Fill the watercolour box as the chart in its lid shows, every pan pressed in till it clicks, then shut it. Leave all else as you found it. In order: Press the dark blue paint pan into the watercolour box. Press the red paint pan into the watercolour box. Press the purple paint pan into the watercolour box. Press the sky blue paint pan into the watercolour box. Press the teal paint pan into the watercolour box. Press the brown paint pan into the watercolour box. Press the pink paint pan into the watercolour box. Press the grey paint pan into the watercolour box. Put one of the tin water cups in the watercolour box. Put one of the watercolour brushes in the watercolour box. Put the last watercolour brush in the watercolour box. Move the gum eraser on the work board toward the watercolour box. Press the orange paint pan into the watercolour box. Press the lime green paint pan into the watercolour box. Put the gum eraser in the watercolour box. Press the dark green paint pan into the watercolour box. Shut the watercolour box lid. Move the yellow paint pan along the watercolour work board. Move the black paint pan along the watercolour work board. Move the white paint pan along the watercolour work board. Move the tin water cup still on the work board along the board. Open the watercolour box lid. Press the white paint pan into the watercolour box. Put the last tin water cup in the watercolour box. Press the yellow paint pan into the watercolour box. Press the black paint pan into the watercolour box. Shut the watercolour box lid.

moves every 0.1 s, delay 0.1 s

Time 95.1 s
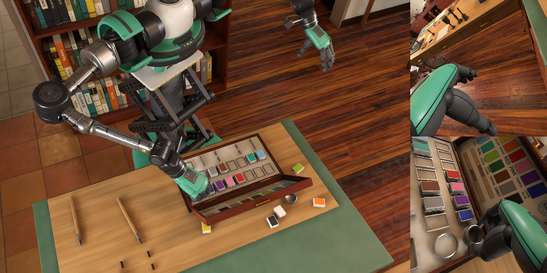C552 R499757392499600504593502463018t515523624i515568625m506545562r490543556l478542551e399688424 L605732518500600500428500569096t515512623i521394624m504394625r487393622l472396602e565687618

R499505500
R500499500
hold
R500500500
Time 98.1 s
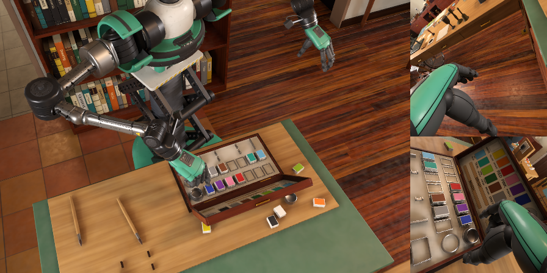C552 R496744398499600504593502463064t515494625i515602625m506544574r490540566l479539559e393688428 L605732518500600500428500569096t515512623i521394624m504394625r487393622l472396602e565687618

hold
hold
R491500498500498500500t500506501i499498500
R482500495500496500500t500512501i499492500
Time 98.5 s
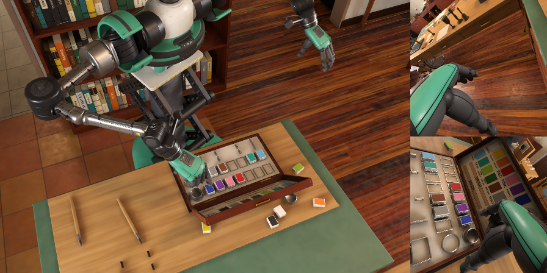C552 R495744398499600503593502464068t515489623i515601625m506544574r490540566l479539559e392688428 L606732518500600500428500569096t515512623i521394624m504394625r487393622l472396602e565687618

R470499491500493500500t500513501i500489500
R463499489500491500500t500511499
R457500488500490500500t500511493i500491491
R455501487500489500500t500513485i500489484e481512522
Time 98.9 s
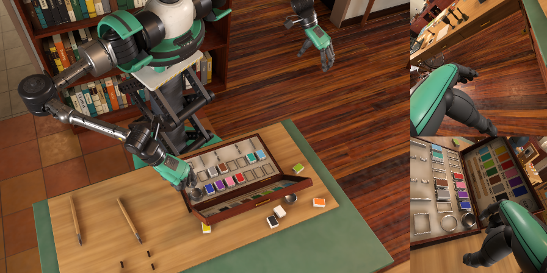C552 R481744393499600503597502475046t515505623i515588624m506544574r490540566l479539559e384691436 L605732518500600500428500569096t515512623i521394624m504394625r487393622l472396602e565687618

R454500487500489500500t501511484i501489483
R454500487500489500500t501509488i502491489
R453500487500489500500t501511495i501490497
R454500486500488500500t501510498i501489500
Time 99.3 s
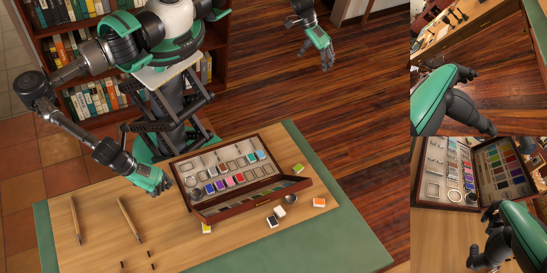C552 R461744388499600502600501491025t516519607i517574607m506544574r490540566l479539559e377695444 L605732518500600500428500569096t515512623i521394624m504394625r487393622l472396602e565687618

R454500486500488500500i501495500
R454500486500489500500i500499500e497506506
R454500487500489500500t499498500i500498499
R454500487500488501500t499495500i500498500
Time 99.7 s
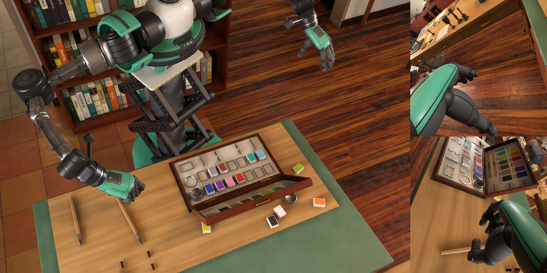C552 R442744382500600501600500507016t517525606i517569608m506544574r490540566l479539559e375697447 L605732518500600500428500569096t515512623i521394624m504394625r487393622l472396602e565687618

R454500486500488501500t500501500
R454500486500489501500t501504500i500499500
R457501487500488500500
R460503488500487500500t500500499i500498499
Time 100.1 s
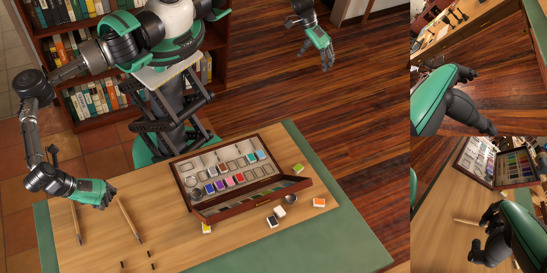C552 R423744376500600501597499524013t517527607i517566608m506544574r490540566l479539559e376696445 L605732518500600500428500569096t515512623i521394624m504394625r487393622l472396602e565687618

R464509489500488501500t500502498i501495498m500500498r500500498l500500499
R468515490499490501500t500499500i500499500m500500501r500500501l500500501
R473524492499493501500t500503500i500498500m500500499r500500499l500500499
R479529494t500500501i499503501m500500501r500500501l500500501
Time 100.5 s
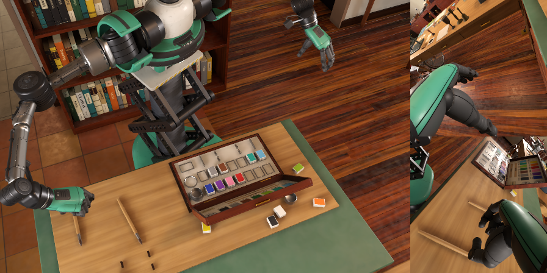C552 R409750372501600500593499538012t517527606i518564607m507543574r490540566l479539559e380694441 L605732518500600500428500569096t515512623i521394624m504394625r487393622l472396602e565687618

R488528496500499501500
R495523498500499501500e506503494
R499513500e502502497
R500504500e500500501
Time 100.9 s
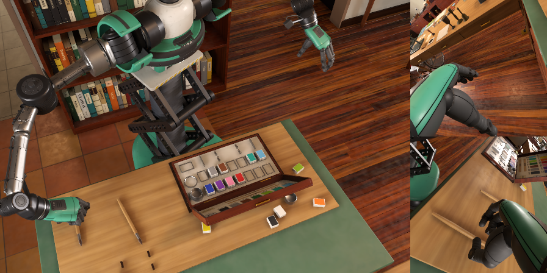C552 R406760371500600500592500539012t517528606i517566607m507544574r490540566l478539560e382694438 L605732518500600500428500569096t515512623i521394624m504394625r487393622l472396602e565687618

Re500501500
hold
hold
hold
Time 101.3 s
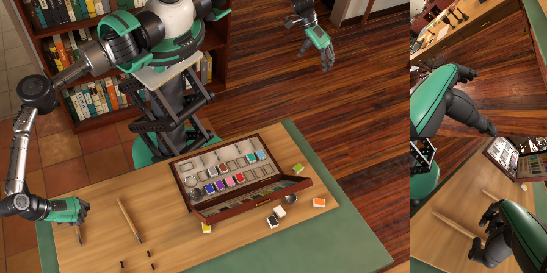C552 R406760371500600500592500539012t517528606i517566607m507544574r490540566l478539560e382694438 L605732518500600500428500569096t515512623i521394624m504394625r487393622l472396602e565687618

R500502500
R499504499
R499505499
R499505499
R499505499
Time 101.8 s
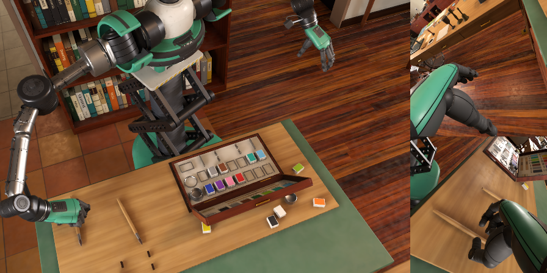C552 R405762371500600500592500539012t517528606i517566607m507544574r490540566l478539560e383694437 L605732518500600500428500569096t515512623i521394624m504394625r487393622l472396602e565687618

R499506500
R500506500
R500506500
R500505500
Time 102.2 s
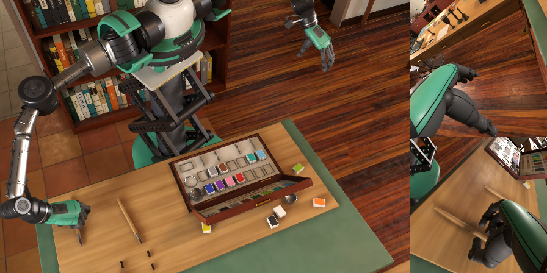C552 R405764370500600500592500539012t517528606i517566607m507544574r490540566l478539560e383694436 L605732518500600500428500569096t515512623i521394624m504394625r487393622l472396602e565687618

R500505500
R500505500
R500505500
R500504500
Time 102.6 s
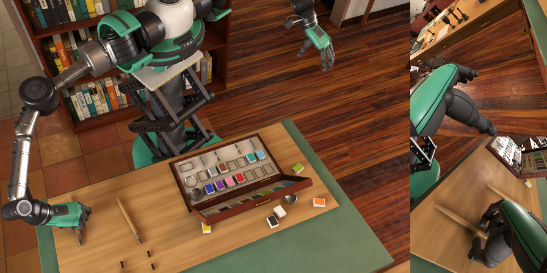C552 R405767371499600500592500539012t517528606i517566607m507544574r490540566l478539560e384694436 L605732518500600500428500569096t515512623i521394624m504394625r487393622l472396602e565687618

R500503500
R500500500i500500501
hold
hold
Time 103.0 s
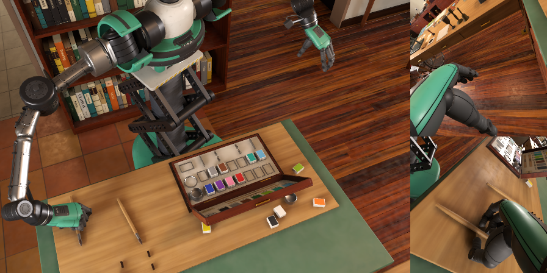C552 R405767371500600500592500539012t517528606i517566607m507544574r490540566l478539560e384694435 L606732518500600500428500569096t515512623i521394624m504394625r487393622l472396602e565687618

Ri500501501
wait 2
Rt501503500i500498501
Rt500505500i500496501
hold
Rt500503500i500495500
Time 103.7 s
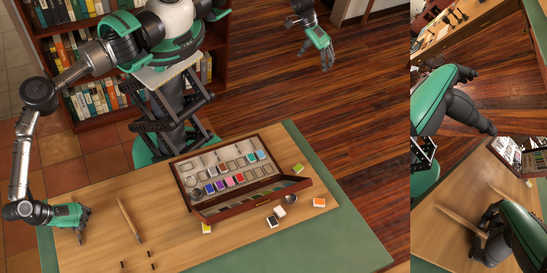C552 R406767371500600500592500539008t517531606i518563608m507544574r490540566l478539560e384694435 L606732518500600500428500569096t515512623i521394624m504394625r487393622l472396602e565687618

Rt500502500i500495500
Ri500495500
Rt500502500i500495500
Rt500503500i500495500
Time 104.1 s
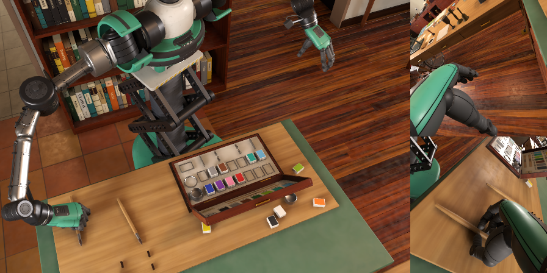C552 R406767370500600500592500539002t517533606i518558608m507544574r490540566l478539560e384694435 L606732518500600500428500569096t515512623i521394624m504394625r487393622l472396602e565687618

Rt500503500i500495500
Rt500499500i500499500
R499501500t501502498i501498498m500500499r500501498l501500498
R499501500m500500497r500500497
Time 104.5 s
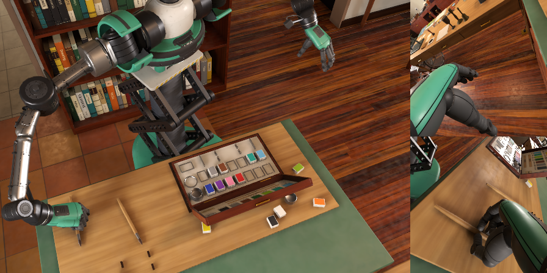C552 R406767371500600500592500539001t517534607i519556608m507544574r490540566l478539560e384694435 L606732518500600500428500569096t515512623i521394624m504394625r487393622l472396602e565687618

Rt501504498i501496499l501500497
Ri500497499m500500497r500500497l501500497
Rm500500497r500500497
Rt500504499i500497499m500500497r500500497l500500498
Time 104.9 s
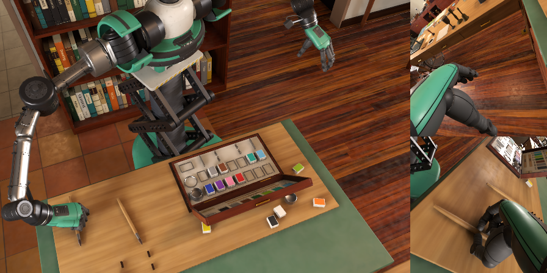C552 R405767371500600500592500539000t518535606i519555607m507544570r490540562l479539556e384694436 L605732518500600500428500569096t515512623i521394624m504394625r487393622l472396602e565687618

Rm500500497r500500497l500500498
R500499500
R500497500m500500497r499501498l500501498
R500494500
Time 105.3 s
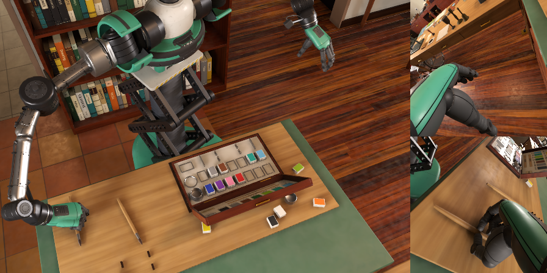C552 R405767371499600500592500539000t517535606i519555608m507544567r491540559l479539554e384694436 L605732518500600500428500569096t515512623i521394624m504394625r487393622l472396602e565687618

R500486500
R501477500500501500500i501496498m500501499r500501499l500501499
R507465502500503500500
R513458504500506500500
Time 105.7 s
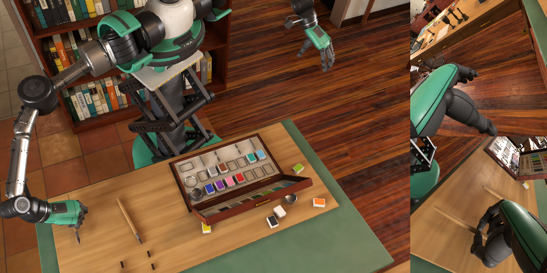C552 R406759370500600500592500538000t517535606i519555608m507544565r490541558l478540553e381694439 L605732518500600500428500569096t515512623i521394624m504394625r487393622l472396602e565687618

R523467506500511500500
R533483508500515500500
R544494510501517500500e490508516
R551498512501518500500e492508514
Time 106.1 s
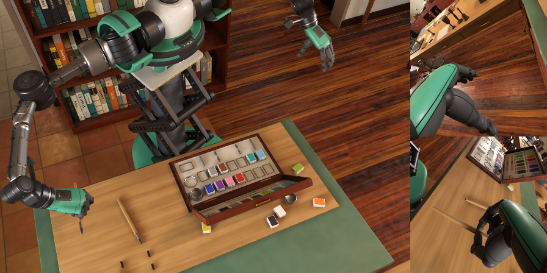C552 R417748373499600500598501522000t517535606i519555608m507545564r490541558l478541552e376697446 L605732518500600500428500569096t515512623i521394624m504394625r487393622l472396602e565687618

R555500513500518500500
R556500514499518499500
R556501515499518499500
R556500515500518499500
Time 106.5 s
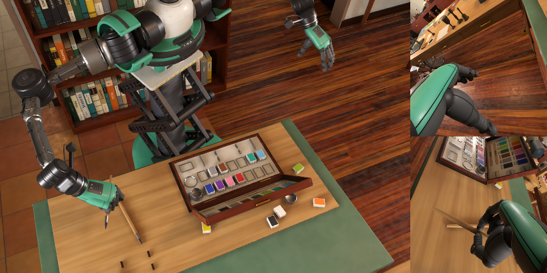C552 R439748379499600500600501496000t517535606i519555608m507545564r490541558l478541552e374697449 L605732518500600500428500569096t515512623i521394624m504394625r487393622l472396602e565687618

R555500516500518499500e503498495
R554500518500518499500
R553500521499518499500
R553500524499518500500
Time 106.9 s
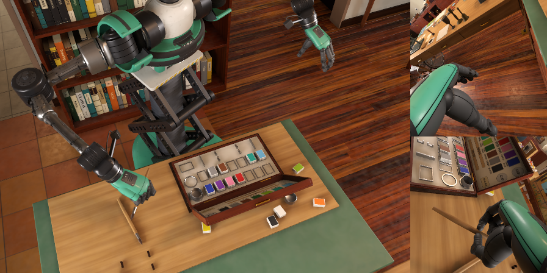C552 R462748386499600501595501470000t517535606i519555608m507545564r490541558l478541552e376695445 L605732518500600500428500569096t515512623i521394624m504394625r487393622l472396602e565687618

R552500527500518500500
R550500529500518499500
R548500531500518499500
R546499533500518499500
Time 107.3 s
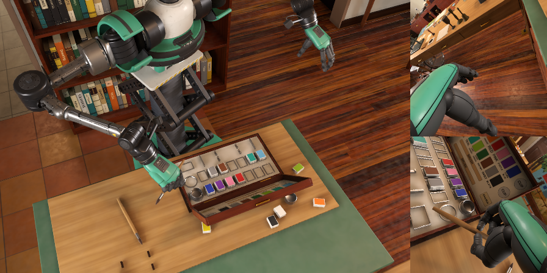C552 R483748398499600501585501447000t517535606i519555608m507545564r490541558l478541552e384691435 L605732518500600500428500569096t515512623i521394624m504394625r487393622l472396602e565687618

R546499535499518499500
R545499535499517500500
R545499535500517500500e559484465
R544500535500518499500
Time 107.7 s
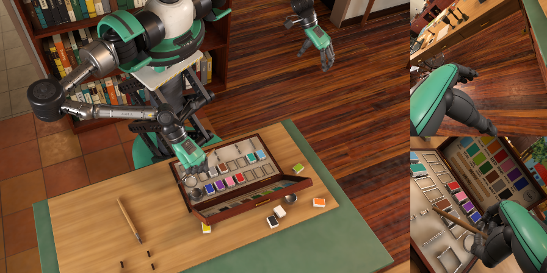C552 R502748412499600501569501428000t517535606i519555608m507545564r490541558l478541552e404686421 L605732518500600500428500569096t515512623i521394624m504394625r487393622l472396602e565687618

R541500532500518499500
R538503531501518500500
R533512527500515500500e565497491
R528521523500512500500e557502497
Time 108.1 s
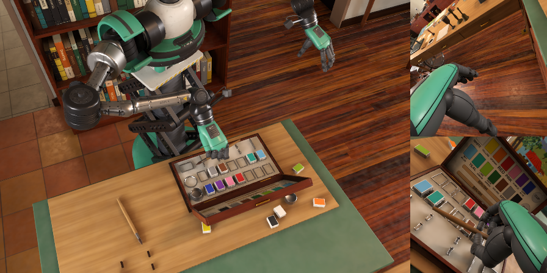C552 R519749426500600501549501413000t517535606i519555608m507545564r490541558l478541552e432682414 L606732518500600500428500569096t515512623i521394624m504394625r487393622l472396602e565687618

R517524514500508500500
R507523506500504500500
R501514501
R500505500
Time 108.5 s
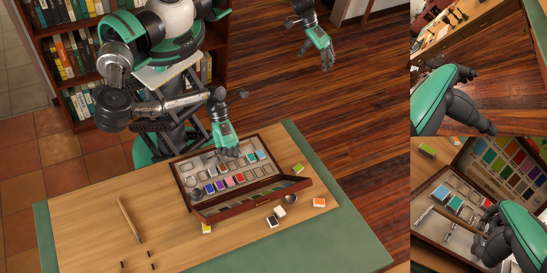C552 R525759431499600501540501408000t517535606i519555608m507545564r490541558l478541552e443685414 L606732518500600500428500569096t515512623i521394624m504394625r487393622l472396602e565687618

hold
hold
R499500500500501499500
R498502500502501495500
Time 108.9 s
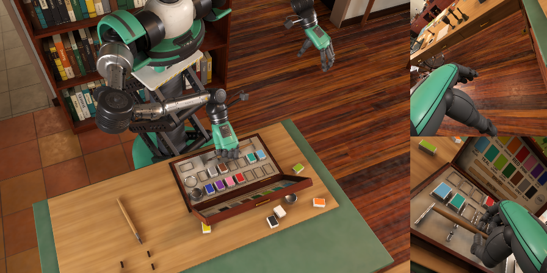C552 R525759431500600501540501408000t517535606i519555608m507545564r490541558l478541552e443686414 L606732518500600500428500569096t515512623i521394624m504394625r487393622l472396602e565687618

R497504500505501490500
R497505500504501491500
R498505500
R500504500
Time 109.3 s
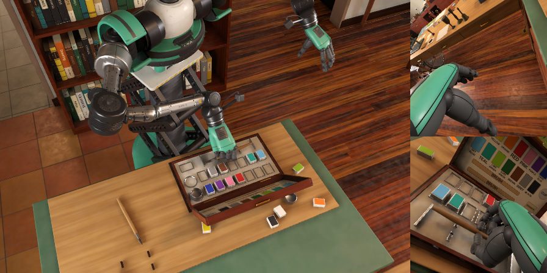C552 R524761431510599506538501408000t517535606i519555608m507545564r490541558l478541552e437688413 L605732518500600500428500569096t515512623i521394624m504394625r487393622l472396602e565687618

R501504500
R501503500
R500503500
R499503500
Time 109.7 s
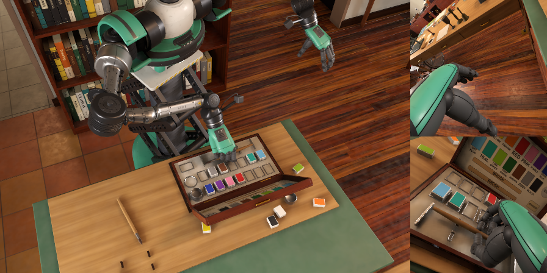C552 R525762431510599506538501408000t517535606i519555608m507545564r490541558l478541552e438689413 L606732518500600500428500569096t515512623i521394624m504394625r487393622l472396602e565687618

R499504500
R500504500
R500499500
hold
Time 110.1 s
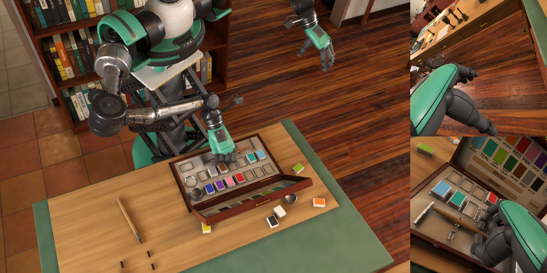C552 R525763431510599505538501408000t517535606i519555607m507545564r490541558l478541552e438689413 L605732518500600500428500569096t515512623i521394624m504394625r487393622l472396602e565687618

hold
hold
hold
hold
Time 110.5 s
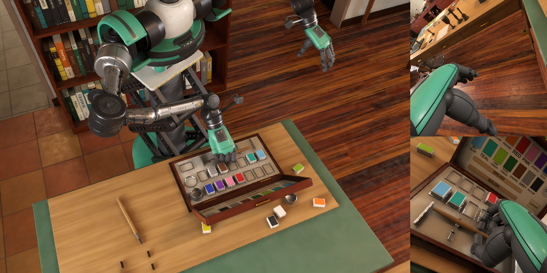C552 R525763431510599506538501408000t517535606i519555608m507545564r490541558l478541552e438689413 L605732518500600500428500569096t515512623i521394624m504394625r487393622l472396602e565687618

Rt501502499i500497499r500501500
R500499500t500501500i500499500r500501500
R500498500t500499500i500501500r500499500
Rt500498500i500502500r500499500
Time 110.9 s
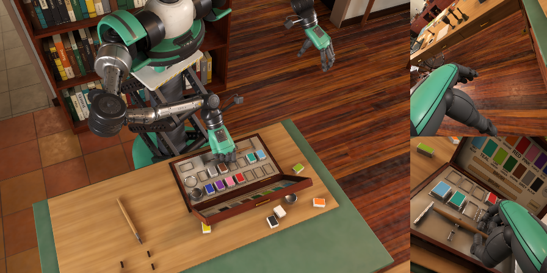C552 R525763431510599506538501408000t518535607i519555608m507545564r490542558l478541552e438689413 L605732518500600500428500569096t515512623i521394624m504394625r487393622l472396602e565687618

R500498500t500497500i500502499
R500497500t500497500i500503500
R500489500t500493501i499509500m500499503r500500502l500500502
R499480500500501500500t500495500m500499506r500498503l500499504
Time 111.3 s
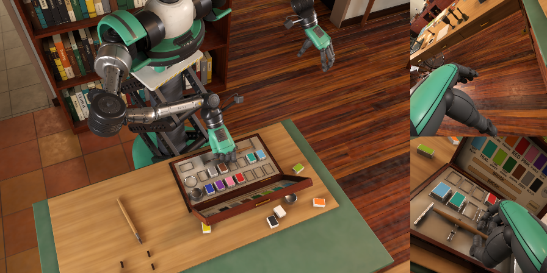C552 R525762431510599506538501408005t517531606i519558608m507545565r490541558l478541552e437688413 L606732518500600500428500569096t515512623i521394624m504394625r487393622l472396602e565687618

R495466497500503500500t500497500m500499507r500499506l500499503
R491458494500506500500m500500506e488483501
R484467489500509501500l500500502e484485501
R478482484501513502500m499500502r500500502
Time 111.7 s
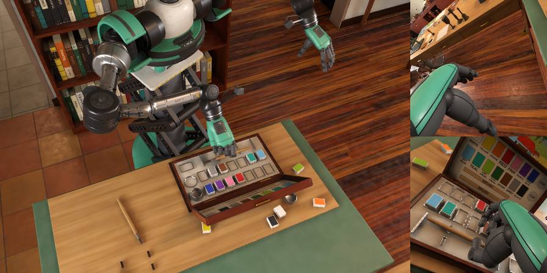C552 R522747429511599505533501405012t517527607i518566608m507543572r490540563l478540556e432683414 L605732518500600500428500569096t515512623i521394624m504394625r487393622l472396602e565687618

R473493479501516502500r500500502
R469498476500518502500m500500501l501500502
R465500474500518502500m500500501
R462500472500518502500
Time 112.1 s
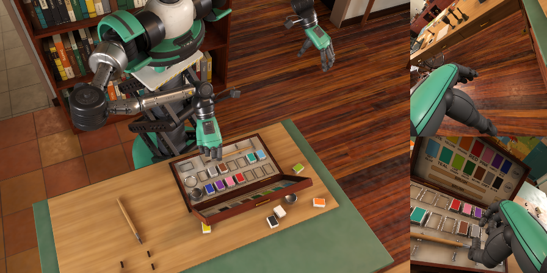C552 R510745420509600503510502400012t518527607i518566608m506543574r490540565l478540558e422684415 L606732518500600500428500569096t515512623i521394624m504394625r487393622l472396602e565687618

R461499471500519502500r500500501l500499501e469501507
R461499471500519502500e471500508
R461500471500518502500e473503510
R461501471501518502500e476503510
